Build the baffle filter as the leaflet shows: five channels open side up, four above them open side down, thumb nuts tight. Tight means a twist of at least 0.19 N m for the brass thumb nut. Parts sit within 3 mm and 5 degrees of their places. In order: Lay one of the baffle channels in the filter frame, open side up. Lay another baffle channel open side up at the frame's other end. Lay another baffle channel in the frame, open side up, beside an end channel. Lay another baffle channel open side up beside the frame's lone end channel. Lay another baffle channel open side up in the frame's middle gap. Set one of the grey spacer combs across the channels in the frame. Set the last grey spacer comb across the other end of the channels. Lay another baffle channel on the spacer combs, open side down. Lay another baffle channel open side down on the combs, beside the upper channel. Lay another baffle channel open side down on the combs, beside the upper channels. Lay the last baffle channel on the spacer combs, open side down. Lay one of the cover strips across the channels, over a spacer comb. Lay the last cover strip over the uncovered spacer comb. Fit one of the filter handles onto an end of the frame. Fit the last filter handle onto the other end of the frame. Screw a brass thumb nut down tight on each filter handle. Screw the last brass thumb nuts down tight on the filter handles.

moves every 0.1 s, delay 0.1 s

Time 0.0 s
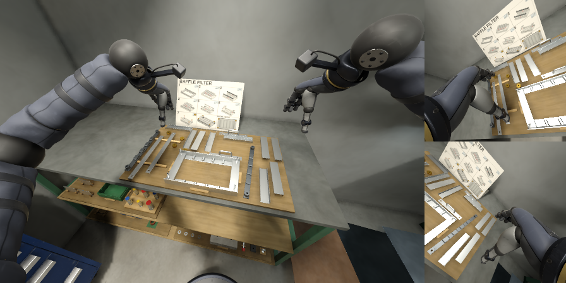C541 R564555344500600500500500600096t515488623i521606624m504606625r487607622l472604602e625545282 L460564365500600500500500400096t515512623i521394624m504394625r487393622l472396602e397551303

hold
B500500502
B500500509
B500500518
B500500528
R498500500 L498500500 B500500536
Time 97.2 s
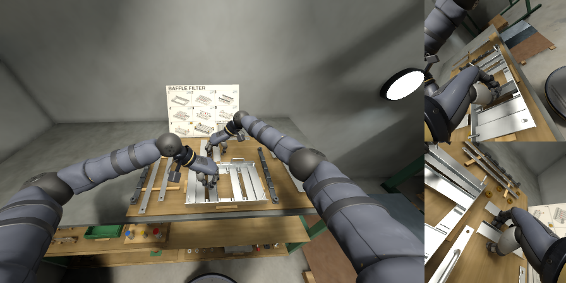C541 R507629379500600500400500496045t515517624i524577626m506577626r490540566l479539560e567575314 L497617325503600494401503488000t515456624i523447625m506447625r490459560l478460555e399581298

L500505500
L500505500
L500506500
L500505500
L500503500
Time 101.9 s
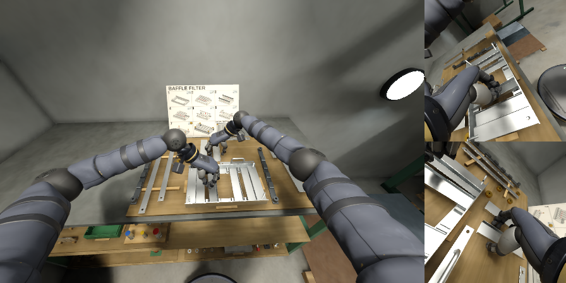C541 R507630379500600500400500496045t515517624i524577626m506577626r490540566l479539560e567575314 L497619328499599486400497492000t515456624i523447625m506447625r490459560l478460555e403580301

L500506500
L500505499
hold
hold
L501500504502500500500
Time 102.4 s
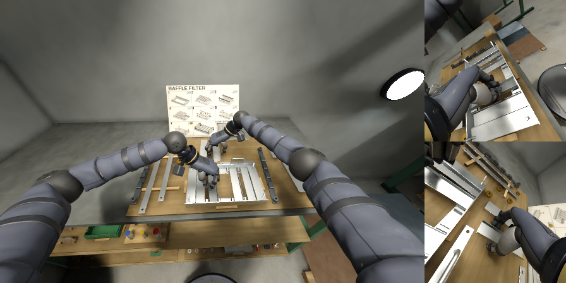C541 R507630379500600500400500496045t515517624i524577626m506577626r490540566l479539560e567575314 L497621327499599486400497492000t515456624i523447625m506447625r490459560l478460555e403581301

L502500509504501500500
L503499516506502500500
L504498521508502499500
L505499523508502499500
L504501524506502499500
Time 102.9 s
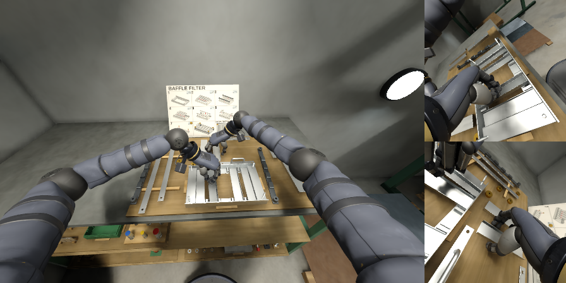C541 R507630379500600500400500496045t515517624i524577626m506577626r490540566l479539560e567575314 L499621337499600497400499494000t515456624i523447625m506447625r490459560l478460555e406581303

L504504524
L504508521
L503512514501500500500
L501514507e504503501
L500512502e501502500
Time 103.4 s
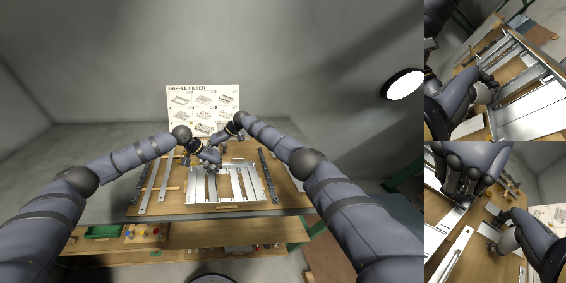C541 R507630379500600500400500496045t515517624i524577626m506577626r490540566l479539560e567575314 L501626346500600500400500495000t515456624i523447625m506447625r490459560l478460555e411582305

L500507500
L502504499
L503502500
L504502500t501492498i499504499m500502499
L504502500t502482493i498509497m500507497
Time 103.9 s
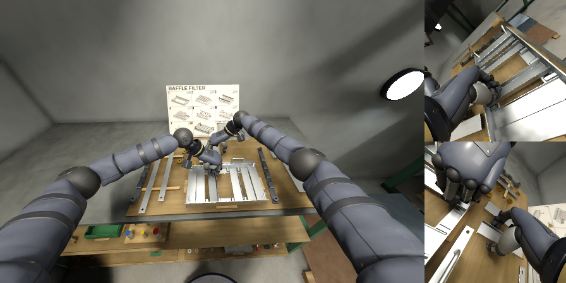C541 R507629379500600500400500496045t515517624i524577626m506577626r490540566l479539560e567575315 L502627347500600500400500495000t515456624i523448625m506449624r490459560l478460555e412583305

Lt504472486i497514493m499511493r500499498l501500499
Lm499511494l501499498
L498500499i496513494r500499497
L496498499t503478488i495511495r500499497l500499498
L495493499l500499498
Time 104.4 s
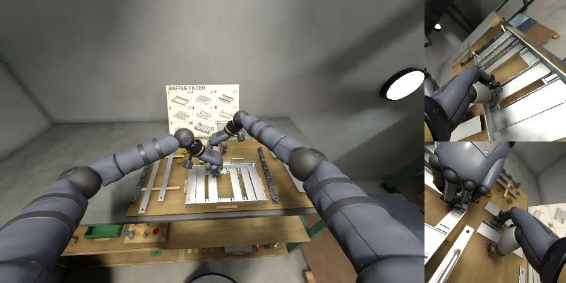C541 R507629379500600500400500496045t515517624i524577626m506577626r490540566l479539560e567575314 L502627346500600500400500495000t516449621i525449625m506452622r490458558l479459553e411583305

L495488497
L492482492
L486478486
L479476481
L475477478
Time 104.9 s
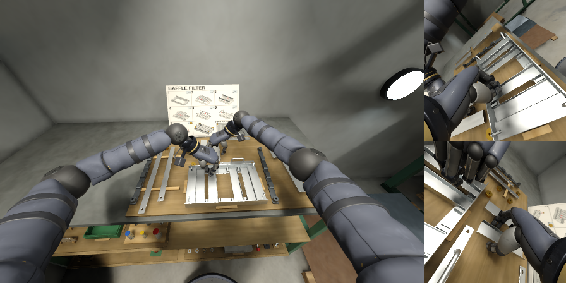C541 R507629379500600500400500496045t515517624i524577626m506577626r490540566l479539560e567575314 L495618341500600500400500495000t516449621i524449625m506452622r490457556l478458551e403579302

L475483479t502483491i496511495m500507497r499499498l500500499
L478489483t500491495i498506497m500502499l500499498
L487495490t499500499i499502500m499498502r500499498
Lt497505500i500501500m499496502r500499499l500500499
Li500500501r500501502l501501502
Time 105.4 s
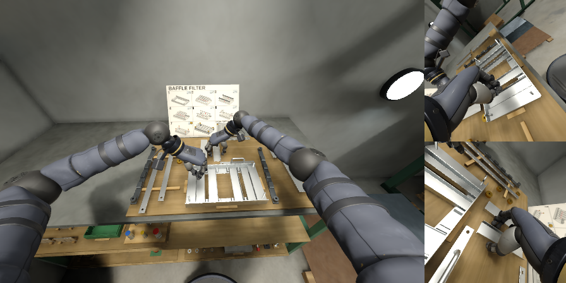C541 R507629379500600500400500496045t515517624i524577626m506577626r490540566l479539560e567575315 L486612334500600500400500495000t516451621i525447626m505451623r490456554l478457549e394576297

Lt498504500m500496502r500502504l501502503
Rt500505500i500495500m500495500 L499500501r500502504l501502504
Rt500506500i500494500 L494499504500498500500m499496502r500501503
Ri500494500m500495500 L488497510500496500500i500501499r500500502l500501502
Rt500504500i500494500m500494500 L478496519500492500500e489493493
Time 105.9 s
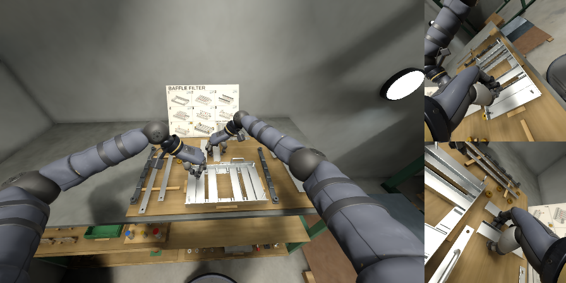C541 R507629379500600500400500496035t515522624i524572626m506572626r490540566l479539560e567575315 L484612336500600500400500492000t516453621i525447626m504451623r490458559l478460554e393576296

Rt500504500i499498500m500494500 L469495527500489500500m500496502r500500501e487492491
Rt500499500m500497500 L461495533500486500500t499503501e485491489
Rt501511498i499494499m500496498r500500499l500501499 L458496535500485500500e487492490
Rt502523494i499488497m500491496r500500497l501500497 L457498536500485500500i499501500
R500499500t503532489i499485495m500487494 L457500536500484500500
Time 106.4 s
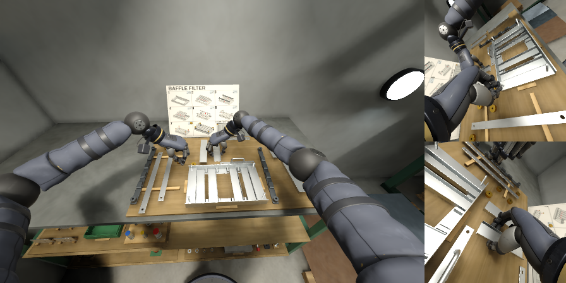C541 R507629379500600500400500496031t515523624i524569626m506569625r490540565l479539559e567575315 L463610353500600500405500468000t515454621i525447626m504448625r490458560l478460554e386572291

R500492500t503530490r500500497l501501497 L457503536501484500500
R500484497t503531490i498484496m499486495r500500497l501500497 L457506536501485501500
R502475485t503530490i498484496m499485495r500500497 L457509536500485501500t499501500
R505470471499500500500r500500497l500500498 L459510536500485500500
R508476455 L462512533501486500500i499501499m500501500
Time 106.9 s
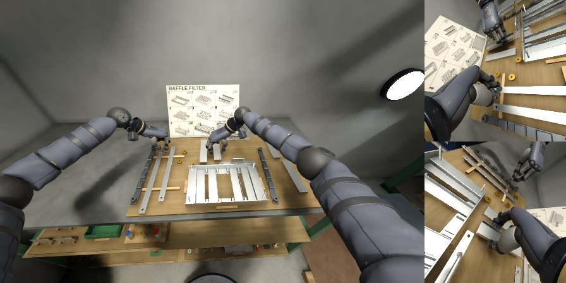C541 R508620373500600500400500496030t515524624i524569626m506569625r490540560l479539554e577573313 L440614373500600499419500442000t515454621i525447626m504447625r490458560l478460554e386572290

R508486444498500500500r500501497l500500498e550500483 L464513530501486501500t499500501
R508493439e547501480 L469512526501488501500
R508496439497500500500l500501498e541502479 L476509521501491501500i500501500
R508499440r499501498e535503479 L484506514501494500500
R508499445497500500500e530502480 L491503508501497500500
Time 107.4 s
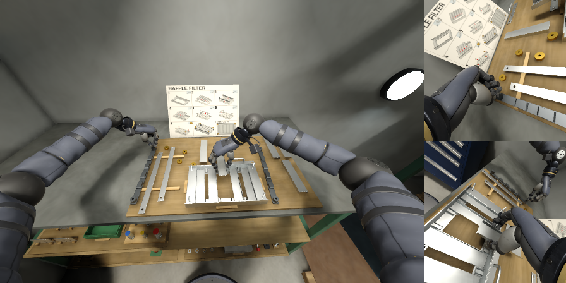C541 R512616342501600498400500496030t515524624i524569626m507569626r490541557l479540552e601574302 L425619386500600500432500427000t514454622i525447626m504447625r490458560l478460554e389573293

R506501453e523502483 L497501503i499502499m501501499
R505505464m499485494r500502499l500501499e517501487 L499500501
R503506477
R502506487
R500503494
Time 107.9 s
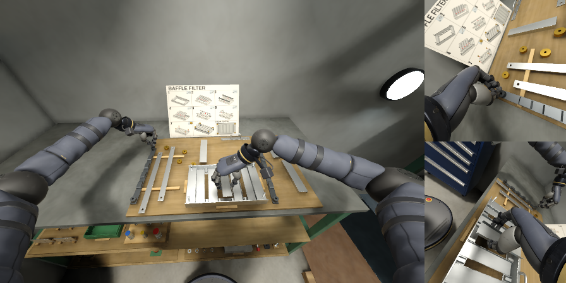C541 R514618325500600496400500496030t515524624i524569626m506569626r490543556l478541551e609575296 L424620387500600500432500427000t514454622i524447625m505447625r490458560l478460554e390573294

R500501498499500500500 Lm500501500
hold
hold
hold
R500500500502501501500
R500500499503501501500
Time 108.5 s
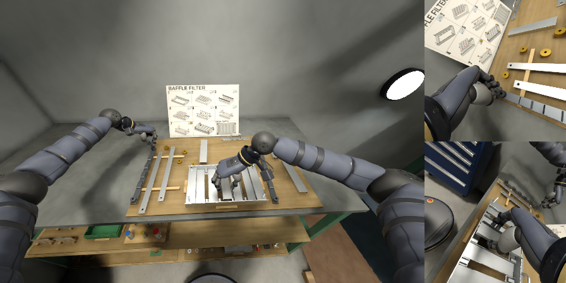C541 R514618324500600495400500496030t515524624i524569626m506569626r490543556l478541551e609575296 L424620387500600500432500427000t514454622i524447625m505447626r490458560l478460554e390573294

R500500499503501500500
R500501499
R500502500501501500500
R500503500
R500504500
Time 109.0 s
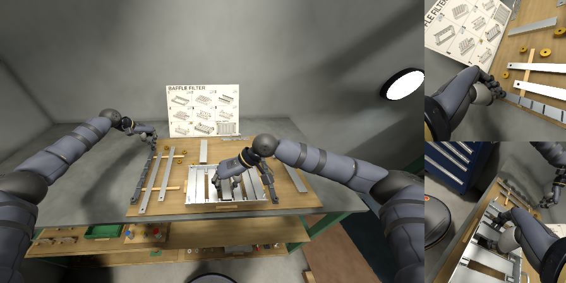C541 R514619324500600499400500498030t515524624i524569626m506569626r490543556l478541551e610575295 L424620387500600500432500427000t514454622i524447625m505447626r490458560l478460554e390573294

R500504500
R499504501
R499504501
R500505501501500500500t505530489
R501505500502500500500
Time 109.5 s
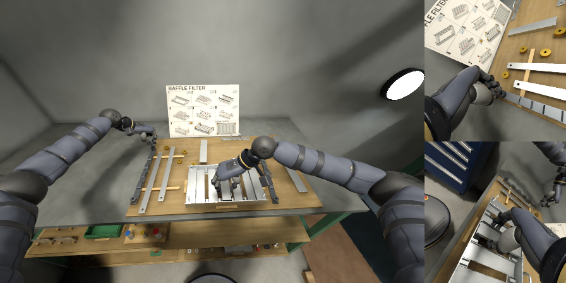C541 R514621325500600499400500498030t515524624i524569626m506569626r490543556l478541551e610577295 L424620387500600500432500427000t514454622i524447625m505447626r490458560l478460554e390573294

R501505498503500500500
R500505498503500500500
R500505498502500500500
R500505499502500500500
R500505499502500500500
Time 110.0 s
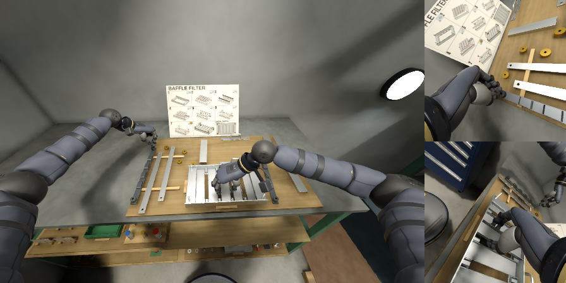C541 R514624324500600503400500498030t516524624i525569626m506569626r490543556l478541551e610578294 L424620387500600500432500427000t514454622i524447625m505447626r490458560l478460554e390573294

R500505499t502530490
R500505499
R500505500
R500504500
R500502500
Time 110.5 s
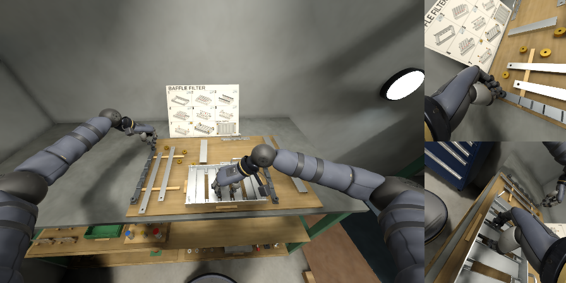C541 R514627324500600504400500498030t515524624i524569626m506569625r490543556l478541551e610579293 L424620387500600500432500427000t514454622i524447625m505447626r490458560l478460554e390573294

hold
hold
Rt502517496i499491498m500492497
Rt500502500i500499500m500499500
R500500500t500499500i500501500m500501500
Rt500498500i500503500m500503500 Lt500501500
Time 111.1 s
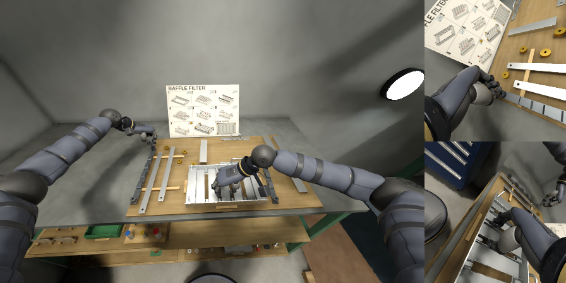C541 R514627324499600505400500498032t515522625i525569626m506569625r490543556l478541551e610579293 L424620387500600500432500427000t514454622i524447625m505447626r490458560l478460554e390573294

R500499500t500497500i500504500m500504500
R500498500
R500494500t500497500m500504500
R500490500t500496499i500503500
R500490500t500498500i500501500m499500500r500499502l500499501
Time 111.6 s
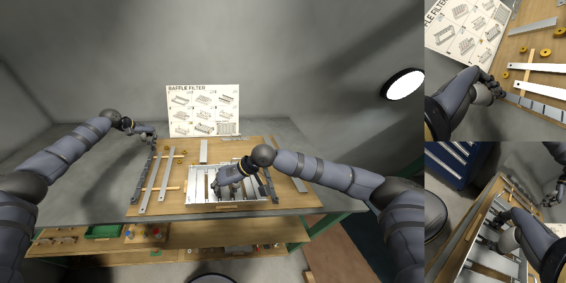C541 R514626324500600505400500498039t515520624i525573626m506574625r490543556l478541551e610578293 L424620387500600500432500427000t515455622i524447625m505447626r490458560l478460554e390573294

R500492500t500501500m500499500r500498504l500499504
R500495500i499499500r500499503l501498504
Rt500502500r500499506l501499505
Rr500499505l500500502
Rt500501500r500500504l500500502
